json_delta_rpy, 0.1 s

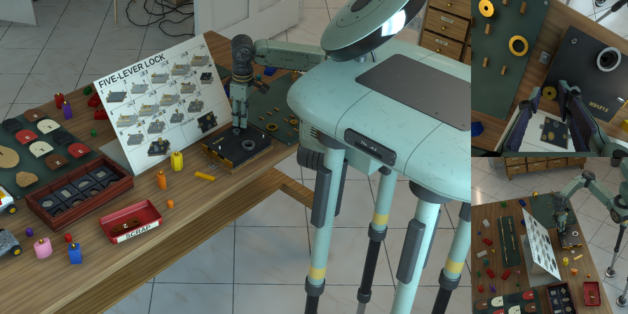R 612 -87 869, 0 0 -100, -42 91 0, 31. Base. Camera -488 1015 1960, 56 -54 -63, -70 -71 0

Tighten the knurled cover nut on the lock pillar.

{}
